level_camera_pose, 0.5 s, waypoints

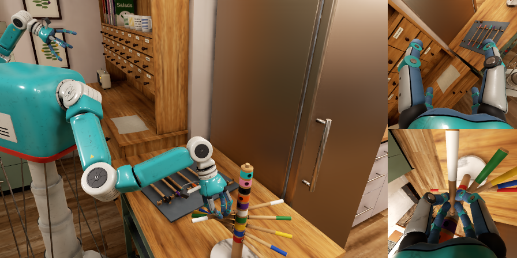R 97 564 637, 34 91 -23, 42 7 91, 13, tips 0 -13 123, 14 0 123, 0 13 123, -13 0 123. L -618 173 1353, 83 55 11, 22 -14 -97, 126, tips 0 73 123, 73 0 123, 0 -73 123, -73 0 123. Base. Camera 1628, 1 41 91, 100 -2 0
R524641409534591477542507591013t500500500i500500500m500500500r500500500 L346543588583555511522486403126t500500500i500500500m500500500r500500500 B500500500

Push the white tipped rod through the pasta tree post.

R526641410534591477542507591000t501517490i475496484m503477485r523496485
